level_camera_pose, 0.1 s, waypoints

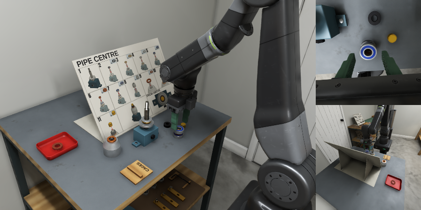R 108 537 783, 0 100 0, 66 0 75, 55. Base. Camera 598, 3 51 86, 100 -5 0
R527634446500600500566500575055 B500500500

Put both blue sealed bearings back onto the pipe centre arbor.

R527636446500600499566500575055
